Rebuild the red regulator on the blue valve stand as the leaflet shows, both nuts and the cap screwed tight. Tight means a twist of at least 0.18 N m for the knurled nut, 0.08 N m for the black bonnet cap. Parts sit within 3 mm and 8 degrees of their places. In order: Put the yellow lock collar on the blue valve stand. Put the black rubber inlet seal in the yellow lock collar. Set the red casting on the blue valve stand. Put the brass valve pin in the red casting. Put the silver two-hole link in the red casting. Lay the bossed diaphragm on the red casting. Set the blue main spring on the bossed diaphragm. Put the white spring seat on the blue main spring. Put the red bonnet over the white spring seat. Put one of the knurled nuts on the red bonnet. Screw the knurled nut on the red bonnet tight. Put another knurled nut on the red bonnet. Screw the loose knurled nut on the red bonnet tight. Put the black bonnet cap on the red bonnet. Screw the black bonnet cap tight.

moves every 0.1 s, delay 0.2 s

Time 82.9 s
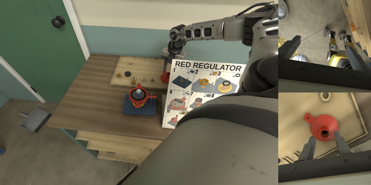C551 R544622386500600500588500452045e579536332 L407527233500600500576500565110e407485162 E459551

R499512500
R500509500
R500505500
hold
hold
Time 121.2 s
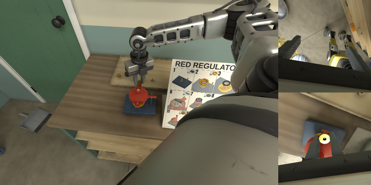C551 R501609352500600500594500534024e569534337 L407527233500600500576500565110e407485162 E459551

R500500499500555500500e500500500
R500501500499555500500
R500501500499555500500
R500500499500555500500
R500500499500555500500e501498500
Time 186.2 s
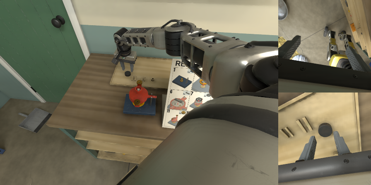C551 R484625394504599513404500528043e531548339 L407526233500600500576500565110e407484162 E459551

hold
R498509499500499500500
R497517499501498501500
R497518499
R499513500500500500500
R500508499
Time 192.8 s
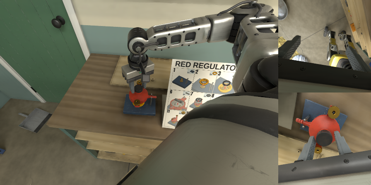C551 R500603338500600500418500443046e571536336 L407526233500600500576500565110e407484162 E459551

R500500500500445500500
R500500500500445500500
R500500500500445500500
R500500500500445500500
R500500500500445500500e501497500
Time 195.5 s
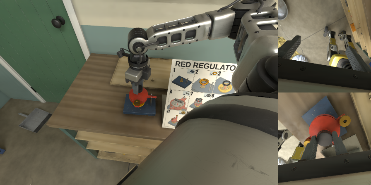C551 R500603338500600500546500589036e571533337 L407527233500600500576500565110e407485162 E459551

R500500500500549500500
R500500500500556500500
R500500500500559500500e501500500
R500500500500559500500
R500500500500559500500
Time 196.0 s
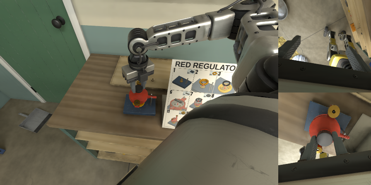C551 R500603338500600500592500538036e571533337 L407527233500600500576500565110e407485162 E459551

R500500500500559500500
R500500500500559501500
R500500500500559501500e499498500
R500500499500559500500
R499500500500559500500
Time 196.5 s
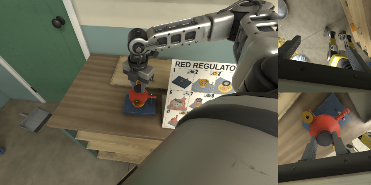C551 R500604338500600500569501428036e571534336 L407527233500600500576500565110e407485162 E459551

R499500500500559501500
R500500500500560501500
R499500500500560501500
R499500500500559501500
R499500500500559501500e500499500
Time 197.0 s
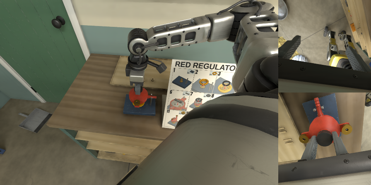C551 R500604338500600500478500402036e571535336 L407527233500600500576500565110e407485162 E459551

R500500500500559501500
R499500500500559500500
R499500500500559500500
R500500500500559501500
R500500500500559501500e500498500
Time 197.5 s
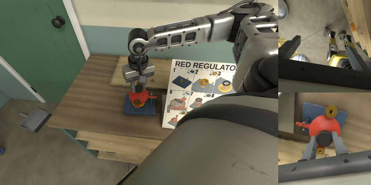C551 R500604338500600500403500474036e571536336 L407527233500600500576500565110e407485162 E459551

R500500500500559500500
R499500500500552500500
R500500500500542501500
R500500500500527501500
R500500500500512500500
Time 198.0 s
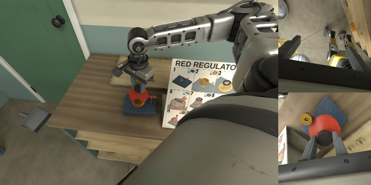C551 R500603338500600500429500571036e571535336 L407526233500600500576500565110e407484162 E459551

hold
hold
R500500500500499500514
R500500500500500500509
R500500500500500500500
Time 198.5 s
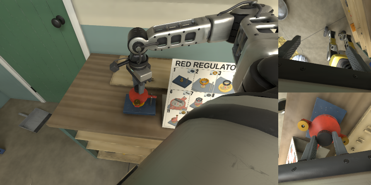C551 R500603338500600500449500586036e571536336 L407526233500600500576500565110e407484162 E459551

R500500500500492500500
R500500500500480500500
R500500500500466500500
R500500500500454500500
R500500500500447500500
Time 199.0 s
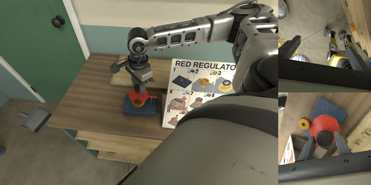C551 R500603338500600500437500578045e571536336 L407526233500600500576500565110e407484162 E459551

R500500500500445500500e501497500
R500500500500445500500
R500500500500445500500
R500501500500445500500
R500500500500446500500e500495501
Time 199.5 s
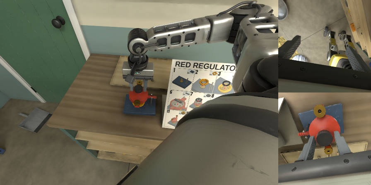C551 R500604338500600500400500496045e571536336 L407527233500600500576500565110e407485162 E459551

R500500500500446500500
R500499500500445500500
R500500500500445500500
R500500500500445500500
R500500500500445500500
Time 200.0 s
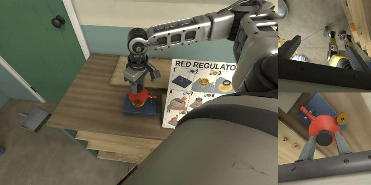C551 R500603338500600500450500413045e571534336 L407526233500600500576500565110e407484162 E459551

R500500500500445500500
R500500500500445500500e501497500
R500500500500445500500
R500500500500445500500
R500500500500445500500
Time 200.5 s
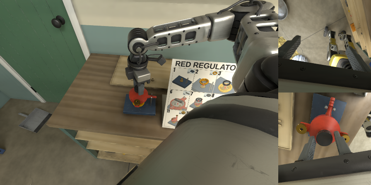C551 R500604338500600500547500412045e571534336 L407526233500600500576500565110e407484162 E459551

R500500500500445500500
R500500500500445500500e498495501
R500500500500445499500
R500499501500445500500
R500500500500446500500
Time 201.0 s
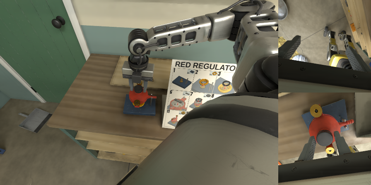C551 R500604338500600500600500494045e571533336 L407527233500600500576500565110e407485162 E459551

R500500500500446500500
R500500500500451500500
R500500500500461500500
R500500500500476500500
R500500500500490500500
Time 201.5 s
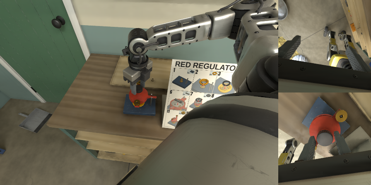C551 R500604338500600500561500579045e571533337 L407527233500600500576500565110e407485162 E459551

hold
hold
R500500500500500500485
hold
hold
hold
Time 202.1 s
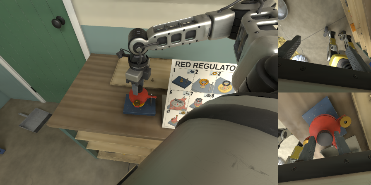C551 R500604338499600500542500591045e571533337 L407527233500600500576500565110e407485162 E459551

R500500500500503500500
R500500500500514500500
R500500500500526500500e498497501
R500500500500540500500
R500500500500550500500
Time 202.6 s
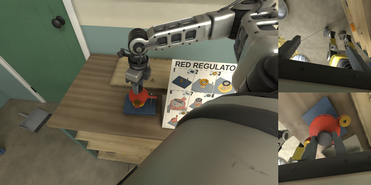C551 R500604338500600500550500587036e571533337 L407527233500600500576500565110e407485162 E459551

R500500500500554500500
R500500500500555500500
R500500500500555500500
R500500500500555500500
R500500500500555500500e500499500
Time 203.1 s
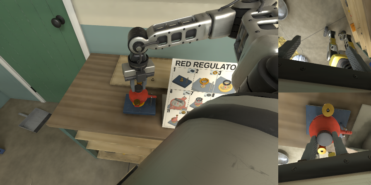C551 R500603338500600500600500507036e571533337 L407526233500600500576500565110e407484162 E459551

R500500500500555500500
R500500500500555500500
R500500500500555501500
R500500500500555501500
R499500500500555500500
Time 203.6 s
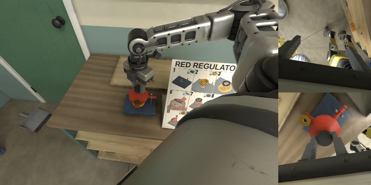C551 R500604338500600500567500425036e571534337 L407527233500600500576500565110e407485162 E459551

R499500500500555500500e498498501
R499500500500555501500
R500500500500555501500
R500500500500555501500
R499500500500555500500
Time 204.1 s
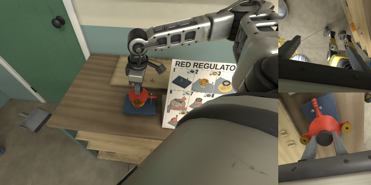C551 R500604338500600500472500404036e571534336 L407527233500600500576500565110e407485162 E459551

R499500500500555500500
R499500500500555500500
R500500500500555501500e501500499
R500500500500555501500
R500500500500555500500
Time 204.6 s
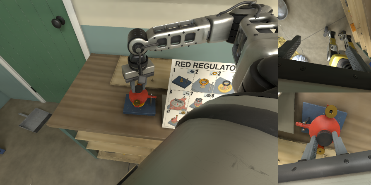C551 R500604338500600500404500473036e571536336 L407527233500600500576500565110e407485162 E459551

R499500500500554500500
R500500500500552500500e501500500
R500500500500544501500
R500500500500533500500
R500500500500517500500
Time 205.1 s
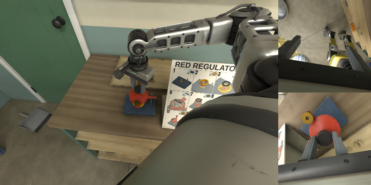C551 R500604338500600500425500566036e571537336 L407527233500600500576500565110e407485162 E459551

hold
R500500500500501500500
hold
hold
R500500500500500500515
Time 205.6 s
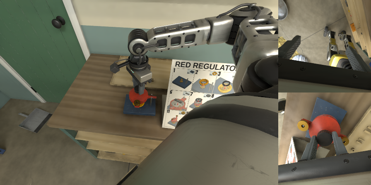C551 R500604338500600500448500586036e571537336 L407527233500600500576500565110e407485162 E459551

R500500500500500500509
hold
hold
R500500500500497500500
R500500500500486500500
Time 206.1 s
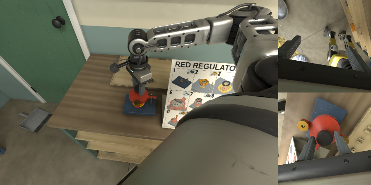C551 R500604338500600500449500586045e571537336 L407527233500600500576500565110e407485162 E459551

R500500500500473500500
R500500500500460500500
R500500500500450500500e500495501
R500500500500446500500
R500500500500445500500
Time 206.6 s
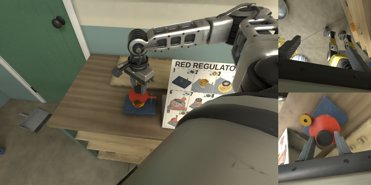C551 R500604338500600500421500562045e571537336 L407527233500600500576500565110e407485162 E459551

R500501500500445500500
R500500500500445500500
R500500500500445500500
R500500500500445500500
R500500500500445500500e500495501
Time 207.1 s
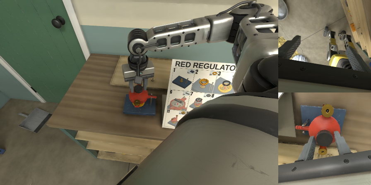C551 R500604338500600500406500466045e571536336 L407527233500600500576500565110e407485162 E459551

R500500500500445500500
R500500500500445500500
R500500500500446500500
R500500500500446500500
R500500500500445500500
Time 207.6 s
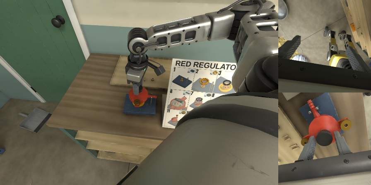C551 R500603338500600500479500402045e571534336 L407526233500600500576500565110e407484162 E459551

R500500500500445500500e501497500
R500500500500445500500
R500500500500445500500
R500500500500445500500
R500500500500445500500
